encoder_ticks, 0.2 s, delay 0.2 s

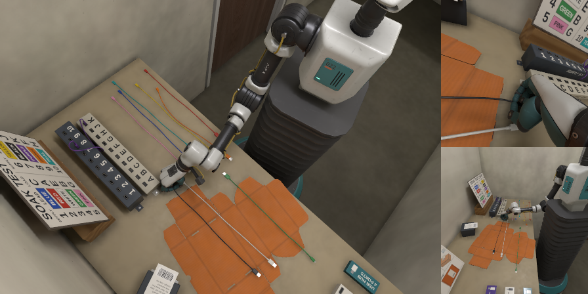R joints 9 5 79 -14 -53 48, 502 -310 815, 11 13 -98, 78 -63 0, 0, tips 18 37 106, 19 52 107, 7 43 73, -10 40 64, -21 39 58. Torso joints 458. Base. Camera 777 -89 2041, -40 -11 -91, -48 87 11
2146,2110,2942,1892,1444,2594,0,18,37,106,19,52,107,7,43,73,-10,40,64,-21,39,58,458,0,0,2048

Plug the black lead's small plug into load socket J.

2146,2110,2952,1894,1432,2591,0,18,42,104,20,47,104,7,43,69,-10,40,60,-20,40,55,458,0,0,2048
